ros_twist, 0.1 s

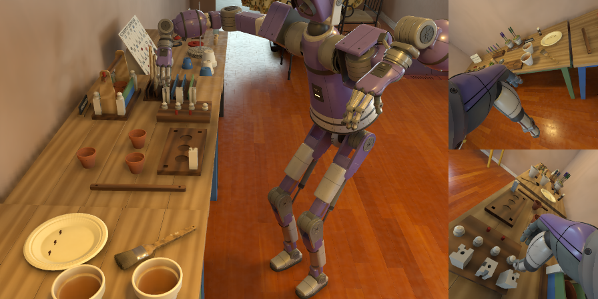R 408 -527 956, 0 1 -100, 58 81 1, 44, tips 15 17 124, 21 76 125, 4 77 125, -12 77 122. L 342 442 1192, 0 0 -100, -100 0 0, 96, tips 15 12 123, 21 -106 124, 4 -106 125, -13 -107 122. Base. Camera 1138 1028 1663, -47 -71 -53, -84 54 1

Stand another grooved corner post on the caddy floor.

right_twist: {linear: {x: -0.040, y: -0.115, z: -0.061}, angular: {x: 0.00, y: 0.00, z: 0.00}}
right_gripper: {position: 0.044}
right_thumb: {thumb_x: 0.000, thumb_y: 0.000, thumb_z: 0.000}
right_index: {index_x: 0.000, index_y: 0.000, index_z: 0.000}
right_middle: {middle_x: 0.000, middle_y: 0.000, middle_z: 0.000}
right_ring: {ring_x: 0.000, ring_y: 0.000, ring_z: 0.000}
left_twist: {linear: {x: 0.000, y: 0.000, z: 0.000}, angular: {x: 0.00, y: 0.00, z: 0.00}}
left_gripper: {position: 0.096}
left_thumb: {thumb_x: 0.000, thumb_y: 0.000, thumb_z: 0.000}
left_index: {index_x: 0.000, index_y: 0.000, index_z: 0.000}
left_middle: {middle_x: 0.000, middle_y: 0.000, middle_z: 0.000}
left_ring: {ring_x: 0.000, ring_y: 0.000, ring_z: 0.000}
cmd_vel: {linear: {x: 0.000, y: 0.000}, angular: {z: 0.00}}
